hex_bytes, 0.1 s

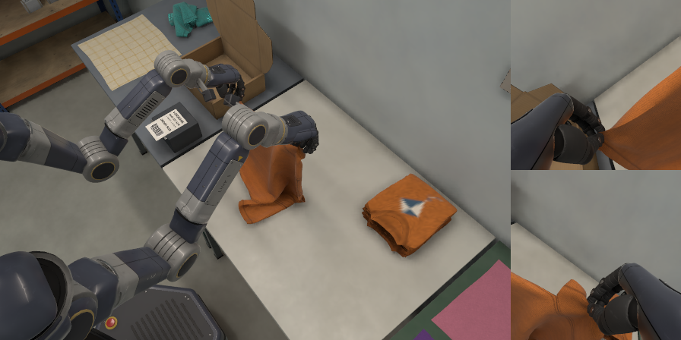R 36 773 576, 11 99 8, 79 -14 60, 0, tips 17 47 121, 22 57 126, 6 53 125, -13 49 122, -28 51 110. L -130 839 795, 11 99 8, -79 14 -59, 0, tips 17 -48 121, 22 -59 126, 5 -55 125, -13 -51 122, -27 -53 110. Base. Camera 1046, -7 83 55, 100 8 0

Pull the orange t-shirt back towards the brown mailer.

7FD7EA7FA800800800FFF80080080080080080080080080080080080080080080080381A7FB800800800FFF80080080080080080080080080080080080080080080081A800800
